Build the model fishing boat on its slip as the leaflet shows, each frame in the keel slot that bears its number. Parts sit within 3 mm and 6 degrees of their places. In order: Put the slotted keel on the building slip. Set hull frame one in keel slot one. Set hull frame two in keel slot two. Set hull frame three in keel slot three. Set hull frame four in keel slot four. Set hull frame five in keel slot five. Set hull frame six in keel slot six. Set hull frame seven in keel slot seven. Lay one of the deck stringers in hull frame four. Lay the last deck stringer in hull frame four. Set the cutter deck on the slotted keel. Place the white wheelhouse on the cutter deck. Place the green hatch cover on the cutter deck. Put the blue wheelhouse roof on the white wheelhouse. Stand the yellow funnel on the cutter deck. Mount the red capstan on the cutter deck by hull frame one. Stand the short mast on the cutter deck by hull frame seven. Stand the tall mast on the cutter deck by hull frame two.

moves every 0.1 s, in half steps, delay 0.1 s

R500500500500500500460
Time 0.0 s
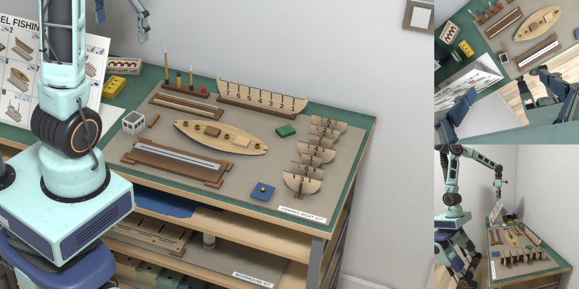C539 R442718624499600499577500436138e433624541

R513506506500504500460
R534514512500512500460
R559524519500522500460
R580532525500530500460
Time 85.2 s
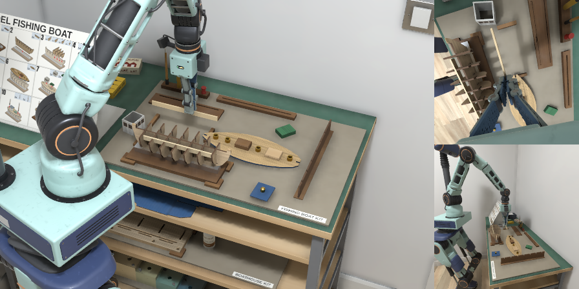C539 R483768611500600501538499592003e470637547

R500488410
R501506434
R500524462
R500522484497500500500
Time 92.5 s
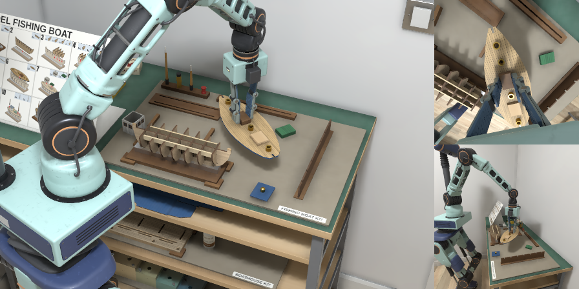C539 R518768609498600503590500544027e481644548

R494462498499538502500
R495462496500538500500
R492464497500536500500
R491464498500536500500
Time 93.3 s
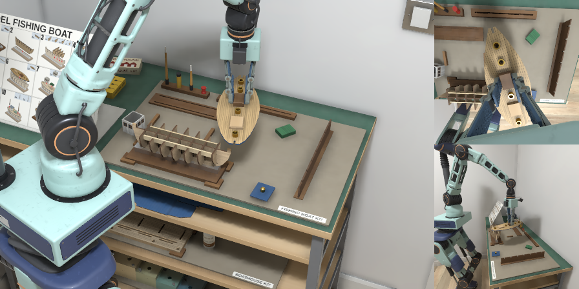C539 R515752608499600503599501488027e469636546

R480470489500538500500
R479472488498538499500
R477476487497538500500
R473482486499538502500
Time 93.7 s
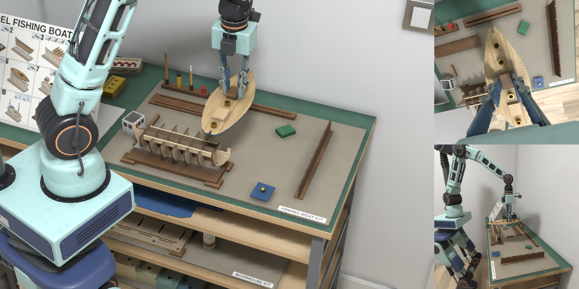C539 R510745605501600502590500456027e460631544

R470490483499538502500
R468498482499536502500
R468504485499536502500
R471510485500538500500
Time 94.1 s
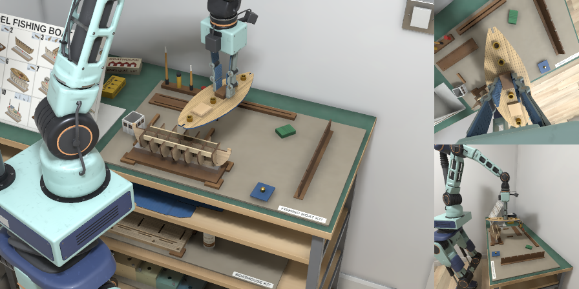C539 R505743602501600502576501435027e455629543

R470514483500538500500
R468516485499536502500
R471516485499538502500
R471518485500538503500
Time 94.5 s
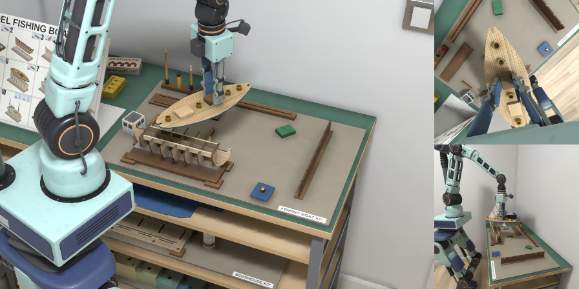C539 R497746598501600501552500415027e449627541

R473518486502536501500
R473518486500536500500
R473520486499538502500
R474522487499538502500
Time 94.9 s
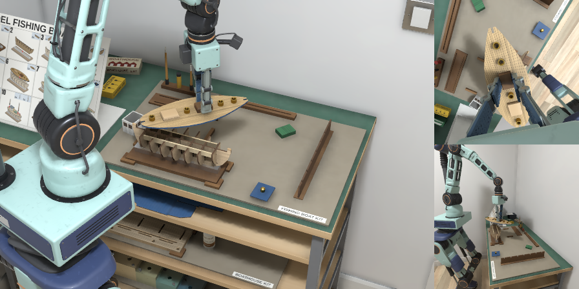C539 R492750595501600501529501404027e447626541

R476524488499538502500
R476526488500538500500
R479526488502538501500
R483528489502538501500
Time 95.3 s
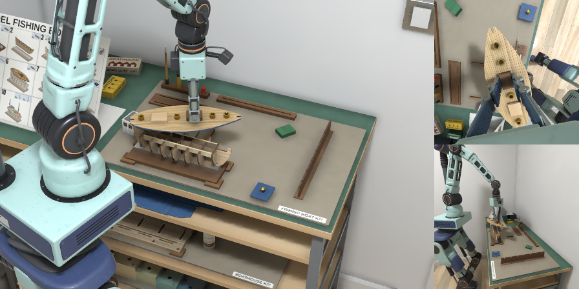C539 R486756592501600500497500400027e446626542

R485532493499538502500
R490534497499534502500
R494536498500532500500
R497528498502524501500
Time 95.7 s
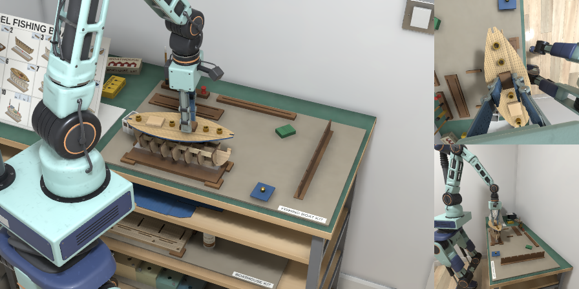C539 R483763591500600500470500405027e448627545

R498514499
hold
R500498500500500500500
hold
